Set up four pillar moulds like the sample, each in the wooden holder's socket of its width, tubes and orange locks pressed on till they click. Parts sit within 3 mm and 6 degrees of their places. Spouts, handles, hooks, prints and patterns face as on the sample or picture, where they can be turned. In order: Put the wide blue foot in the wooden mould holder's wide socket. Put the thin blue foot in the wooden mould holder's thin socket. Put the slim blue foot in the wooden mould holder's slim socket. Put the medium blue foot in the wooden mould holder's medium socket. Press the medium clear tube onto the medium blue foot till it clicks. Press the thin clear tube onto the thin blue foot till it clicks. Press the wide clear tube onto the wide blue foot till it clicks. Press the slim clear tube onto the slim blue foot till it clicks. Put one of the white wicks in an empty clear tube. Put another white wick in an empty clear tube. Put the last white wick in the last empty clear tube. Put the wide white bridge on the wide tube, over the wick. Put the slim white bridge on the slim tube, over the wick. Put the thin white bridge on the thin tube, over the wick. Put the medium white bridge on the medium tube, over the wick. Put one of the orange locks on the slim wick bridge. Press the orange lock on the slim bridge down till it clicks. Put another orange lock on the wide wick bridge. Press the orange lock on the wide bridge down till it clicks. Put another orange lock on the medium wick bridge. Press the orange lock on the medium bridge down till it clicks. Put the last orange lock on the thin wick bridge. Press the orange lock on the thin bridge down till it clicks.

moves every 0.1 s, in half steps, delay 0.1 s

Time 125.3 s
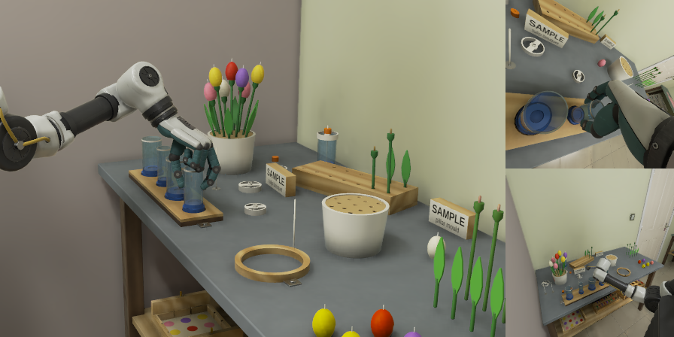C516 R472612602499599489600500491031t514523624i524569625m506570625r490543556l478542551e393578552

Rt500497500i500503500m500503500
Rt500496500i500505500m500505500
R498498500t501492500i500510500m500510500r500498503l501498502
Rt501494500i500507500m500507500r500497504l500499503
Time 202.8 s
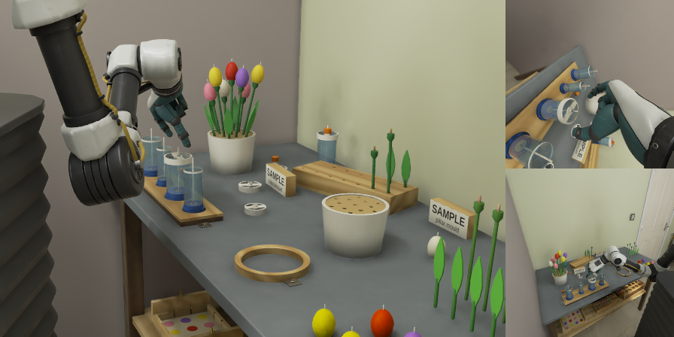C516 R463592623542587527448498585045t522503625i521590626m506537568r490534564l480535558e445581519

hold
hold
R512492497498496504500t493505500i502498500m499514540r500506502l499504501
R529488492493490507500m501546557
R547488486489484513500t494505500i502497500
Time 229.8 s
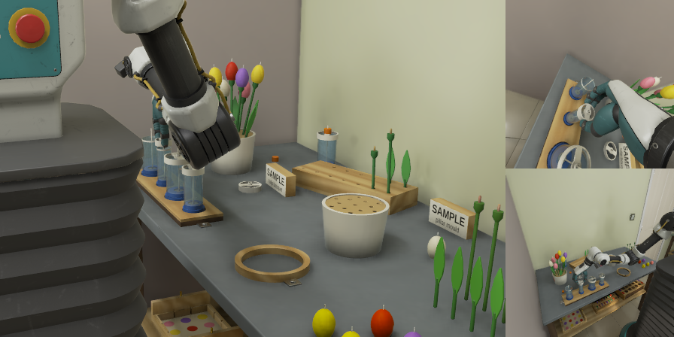C516 R452600642500600500478500597031t515523625i524570626m506570626r490542556l478542551e481572545

R498500498
hold
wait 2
R500502500
R500506500
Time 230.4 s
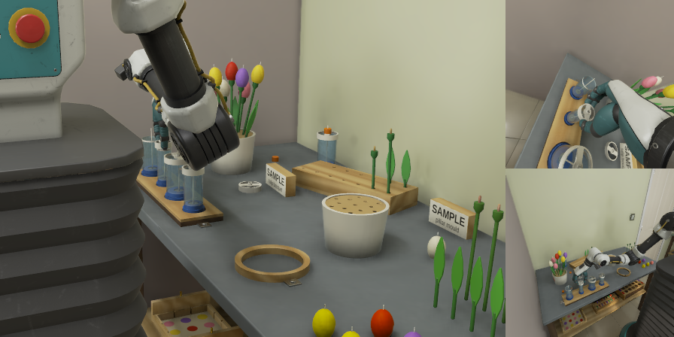C516 R452601642501600500478500597032t516523624i523569625m507569625r490543556l478542551e481572545

R498510500
R498510498t500512498i500494499
hold
hold
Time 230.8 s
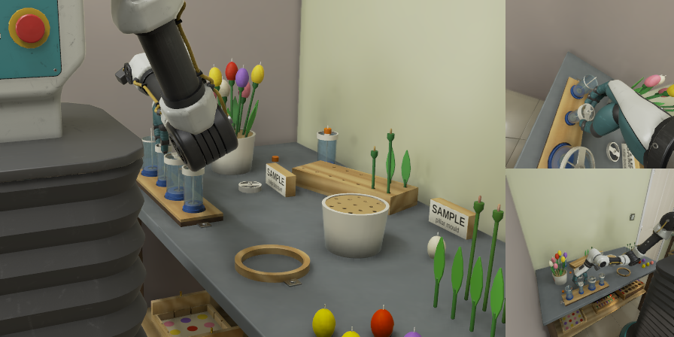C516 R452603643501600500478500597032t516523624i523569625m507569625r490543556l478542551e480573544

Rt500510498i499496499m500497499
Rt500503500i499498500m500499500
Rt500499500i500501500m500501500
Rt500496500i500503500m500503500
Rt500495500i500505500m500505500
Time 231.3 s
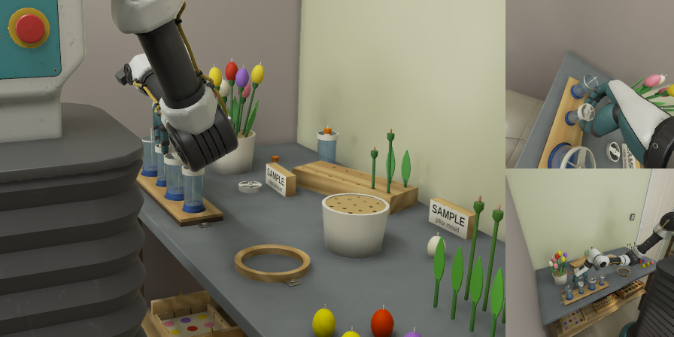C516 R452603642500600500478500597034t515522625i523571626m507571625r490543556l478542551e480573544

Rt500493500i500508500m500508500r500498503l501498503
Rt500496500i500505500m499505500r500499503l500499503
Rr500498506l501498506
Rl500499504
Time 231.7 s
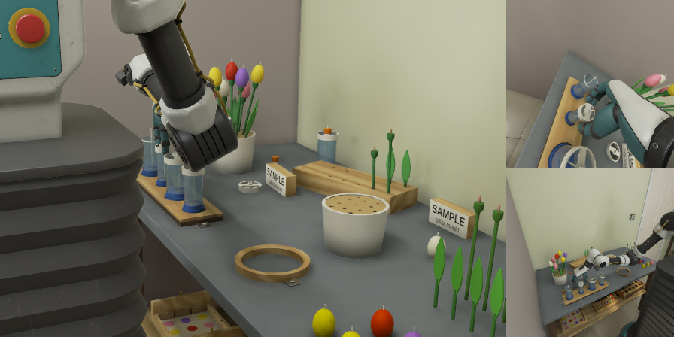C516 R452604642501600500478500597047t515516625i523578626m507578625r490542559l478541553e480573544

hold
Rr500500502l500500502
Rr500500502
Rr500500502l501500502
R498490500r500500502
R498480500
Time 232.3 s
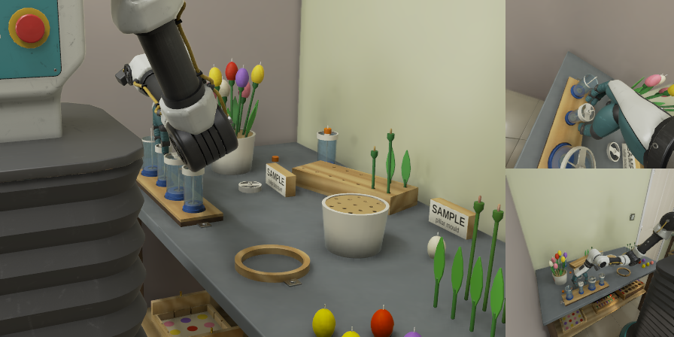C516 R452603642501600500478500597048t515515625i523578625m506578625r490541564l478539558e480573544

R498464498
R500452498
R500450498
R498458498
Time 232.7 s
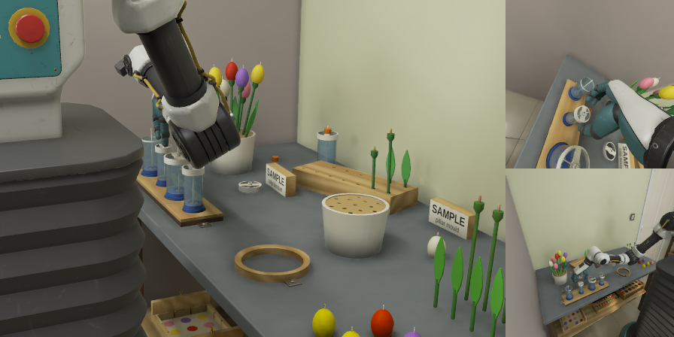C516 R452597643501600500478500597048t515515625i523578625m506578625r490541565l479539559e481572546

R498474498
hold
hold
hold
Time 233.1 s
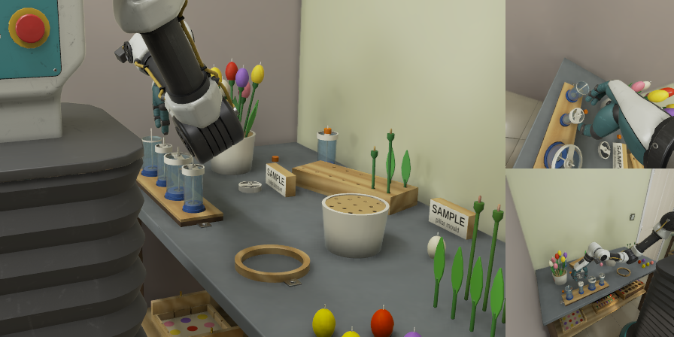C516 R452592643500600500478500597048t515515625i523578625m506578625r490541565l479539559e482570548

R520504502500492500500t500492500i500509500m500509500
R544510504500482500500
R572520506500472500500m500507500
R588528505500466502500
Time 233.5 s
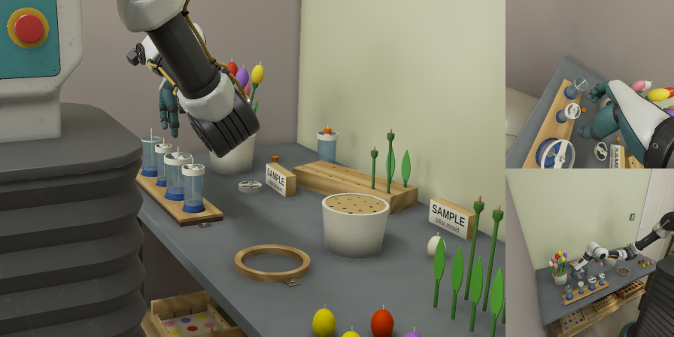C516 R458594643501600500469500595062t515509625i523586626m506586625r490541565l479539559e489567547

R594536506500464502500
R596542508500462500500
R594546510502462500500
R592548510502464500500
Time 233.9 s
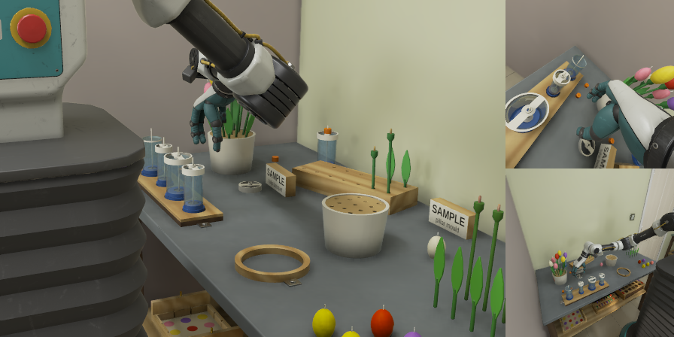C516 R479603645501600500444501583064t515507625i523587626m506587625r490541565l479539559e508554547

R584550509500468500500
R576550506500470500500
R554546502500476500500
R532542501500484500500
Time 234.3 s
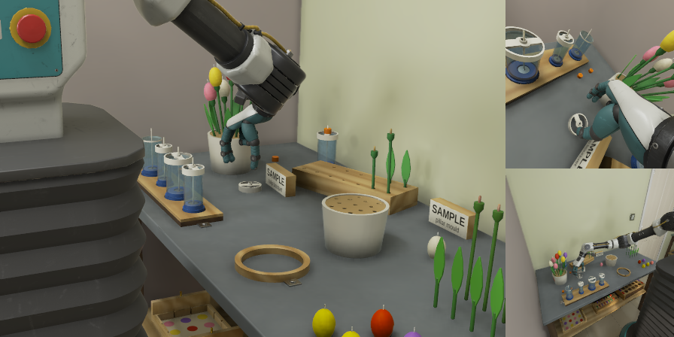C516 R497614647500600500427500569064t515507625i523587626m506587625r490541565l479539559e507550554

R514528497500490498500
R502508496
hold
hold
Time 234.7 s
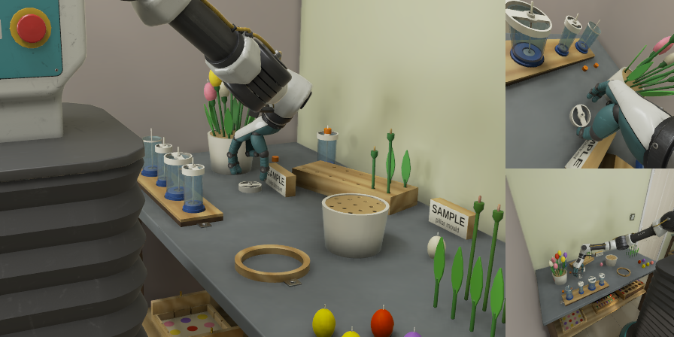C516 R500620648500600500423500564064t515507625i523587626m506587625r490541565l479539559e501550559

hold
hold
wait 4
R498512496
R500528496
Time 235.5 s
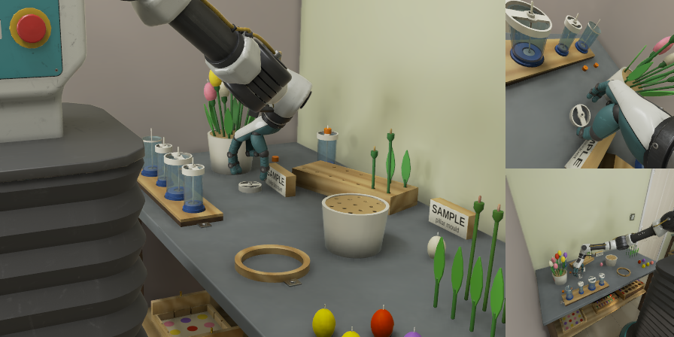C516 R500619648501600500423501564064t515507625i523587625m506587625r490541565l479539559e501550559

R500532496
R498522496
R496510496
hold
